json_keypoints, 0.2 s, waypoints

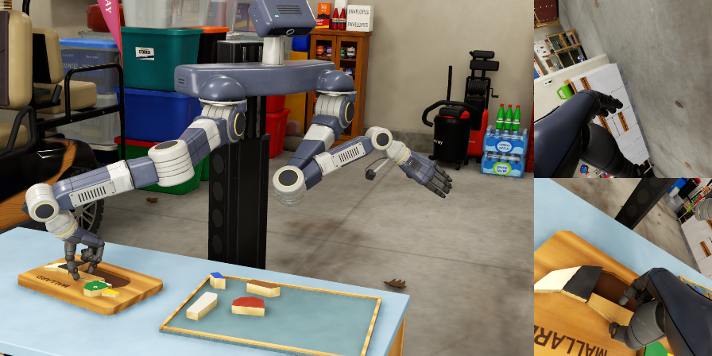R 81 -621 39, 0 1 -100, -22 98 1, 17, tips 15 25 124, 16 69 126, 6 45 63, -10 42 56, -22 42 51. L 307 409 166, -18 84 -50, -96 -3 29, 96, tips 15 12 123, 21 -106 124, 4 -106 125, -13 -107 122, -28 -104 102. Base. Camera 1587 -1288 706, -75 61 -25, 63 78 3
{"right": {"points": [80.5, -622.2, 159.3, 84.7, -638.8, 39.1, 76.6, -602.4, 39.6], "thumb": [15.2, 24.8, 124.4], "index": [16.3, 69.4, 125.7], "middle": [6.3, 44.9, 62.8], "ring": [-10.4, 42.2, 56.0], "little": [-21.9, 41.6, 51.3]}, "left": {"points": [329.4, 307.4, 226.1, 251.8, 406.7, 182.6, 362.7, 410.7, 148.8], "thumb": [15.1, 12.0, 123.1], "index": [21.1, -105.7, 124.2], "middle": [4.0, -106.2, 125.3], "ring": [-12.5, -106.9, 121.5], "little": [-28.1, -104.4, 102.2]}, "base": [0.0, 0.0, 0.000]}

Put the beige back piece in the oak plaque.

{"right": {"points": [85.3, -617.9, 172.5, 91.8, -639.2, 52.3, 79.9, -595.1, 52.6], "thumb": [15.2, 18.6, 124.4], "index": [16.0, 75.0, 125.7], "middle": [6.3, 43.9, 69.8], "ring": [-9.4, 39.2, 59.0], "little": [-21.9, 39.6, 55.3]}, "left": {"points": [329.4, 307.4, 226.2, 251.8, 406.7, 182.8, 362.7, 410.7, 148.9]}, "base": [-0.1, 0.0, 0.000]}
